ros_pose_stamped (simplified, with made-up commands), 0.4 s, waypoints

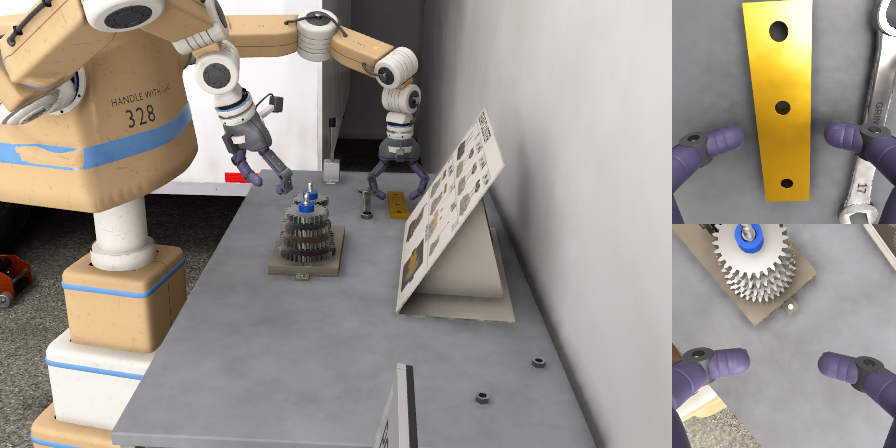R 344 -82 182, 22 34 -92, 84 -54 0, 43, tips 0 -30 130, 0 30 131. L 492 388 22, 0 0 -100, -98 -22 0, 53, tips 0 35 134, 0 -35 134. Base. Camera 717 -1165 562, -22 91 -36, 97 23 1
right_pose: {position: {x: 0.3440, y: -0.0822, z: 0.1823}, orientation: {x: -0.858, y: -0.471, z: -0.180, w: 0.099}}
right_gripper: {position: 0.0435}
right_thumb: {thumb_x: 0.0000, thumb_y: -0.0302, thumb_z: 0.1301}
right_index: {index_x: 0.0000, index_y: 0.0299, index_z: 0.1306}
left_pose: {position: {x: 0.4923, y: 0.3883, z: 0.0224}, orientation: {x: 0.780, y: -0.626, z: 0.002, w: 0.001}}
left_gripper: {position: 0.0529}
left_thumb: {thumb_x: 0.0000, thumb_y: 0.0348, thumb_z: 0.1339}
left_index: {index_x: 0.0000, index_y: -0.0347, index_z: 0.1343}
base: {forward: 0.0000, left: 0.0000, turn_left: 0.000}

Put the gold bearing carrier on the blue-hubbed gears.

right_pose: {position: {x: 0.3436, y: -0.0822, z: 0.1823}, orientation: {x: -0.858, y: -0.471, z: -0.179, w: 0.099}}
right_gripper: {position: 0.0438}
right_thumb: {thumb_x: 0.0000, thumb_y: -0.0301, thumb_z: 0.1297}
right_index: {index_x: 0.0000, index_y: 0.0297, index_z: 0.1306}
left_pose: {position: {x: 0.4911, y: 0.3876, z: -0.0012}, orientation: {x: 0.780, y: -0.626, z: -0.003, w: 0.001}}
left_gripper: {position: 0.0524}
left_thumb: {thumb_x: 0.0000, thumb_y: 0.0350, thumb_z: 0.1324}
left_index: {index_x: 0.0000, index_y: -0.0345, index_z: 0.1343}
